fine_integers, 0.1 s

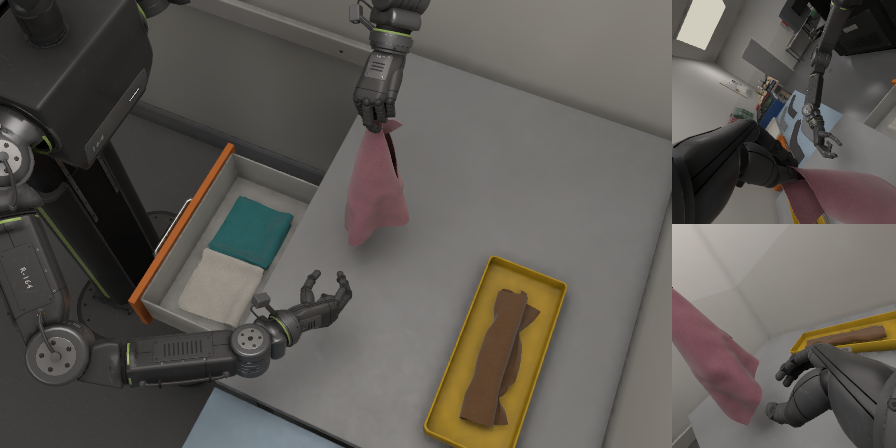R 573 -74 1004, -23 92 -32, 97 24 0, 28, tips 13 19 105, 20 59 105, 5 60 105, -8 34 56, -18 33 50. L 580 90 1266, 21 -18 -96, 7 98 -17, 0, tips 11 -31 106, 20 -40 105, 5 -42 107, -8 -36 47, -18 -35 43. Base. Camera 806 -530 2172, -20 42 -88, 91 42 -1
57303,-7428,100431,-12319,-15751,-8777,2815,1289,1899,10456,2020,5939,10535,550,6008,10539,-824,3381,5568,-1809,3282,4991,58034,9044,126574,807,29075,-2636,0,1133,-3149,10569,2016,-4044,10504,544,-4151,10669,-834,-3567,4711,-1820,-3498,4262,0,0,0

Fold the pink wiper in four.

55824,-3673,99033,-10921,-14128,-9700,2778,1280,1892,10456,2022,5933,10537,552,6002,10542,-827,3380,5575,-1759,3290,4939,57817,9171,128228,725,28637,-2600,10,1331,-4654,10090,1846,-3586,10321,479,-3481,10303,-883,-3517,4678,-1790,-3499,4254,-13,-1,-1
